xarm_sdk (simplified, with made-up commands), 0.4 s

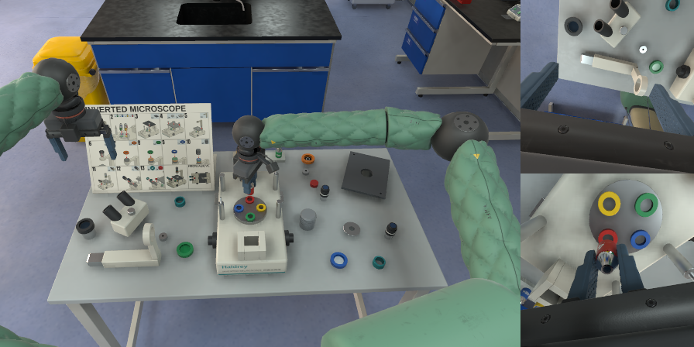R 724 182 147, 0 -1 -100, -86 51 -1, 24. L 670 585 338, 0 0 -100, 0 -100 0, 110. Camera -24 206 950, 71 -5 -71, -6 -100 2
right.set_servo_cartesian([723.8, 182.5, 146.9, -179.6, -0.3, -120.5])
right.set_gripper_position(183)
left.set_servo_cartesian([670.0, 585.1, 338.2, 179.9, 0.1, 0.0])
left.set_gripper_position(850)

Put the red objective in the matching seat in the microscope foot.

right.set_servo_cartesian([722.7, 182.5, 145.7, -179.6, -0.2, -120.5])
right.set_gripper_position(97)
left.set_servo_cartesian([669.0, 585.3, 338.5, 180.0, 0.0, 0.0])
